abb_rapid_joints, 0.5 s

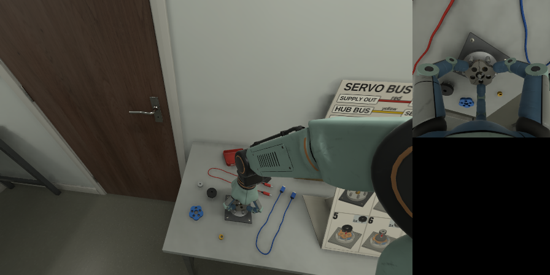R joints -20 12 120 -8 37 -155, 360 129 40, 1 -2 -100, -100 -2 -1, 47, tips 0 -33 136, 27 15 133, -27 15 133. Torso joints 188. Base. Camera 61 221 625, 74 10 -66, 13 -99 0
MoveAbsJ [-19.7,12.5,120.4,-7.7,37.1,-155.4], vmax, fine, tool0;
g_MoveTo 47.3;
Set_thumb [0.0,-33.2,135.9];
Set_index [27.1,15.5,133.0];
Set_middle [-26.6,15.0,133.0];
Set_torso [188.4];
Set_base [0.0,0.0,0.0];

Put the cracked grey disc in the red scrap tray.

MoveAbsJ [-20.0,9.7,118.9,-7.5,41.5,-155.3], vmax, fine, tool0;
g_MoveTo 32.8;
Set_thumb [0.0,-30.3,135.0];
Set_index [22.4,13.3,131.0];
Set_middle [-22.1,12.8,131.4];
